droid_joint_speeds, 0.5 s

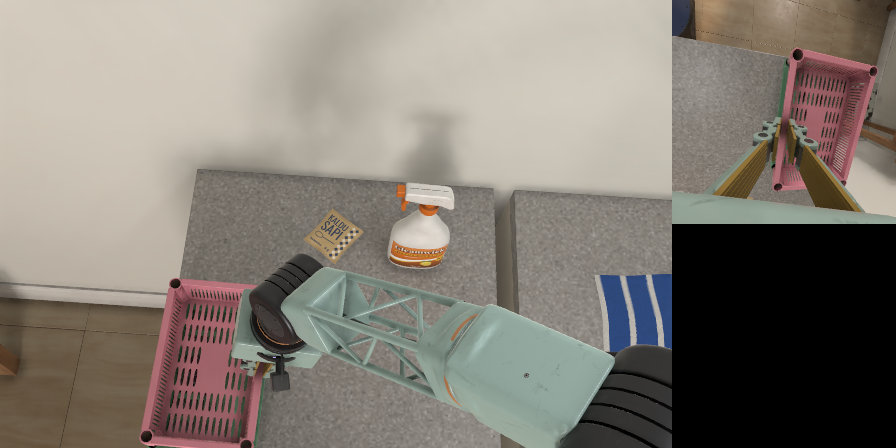R joints -56 43 91 10 37 50, 501 771 996, 0 19 -98, 1 98 19, 12. Torso joints 156. Base. Camera 181 649 2221, 43 1 -90, 7 -100 2

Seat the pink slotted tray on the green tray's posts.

[0.00, 0.05, 0.02, 0.02, -0.07, -0.02, 1.00, 0.000, 0.000, 0.000, 0.000]
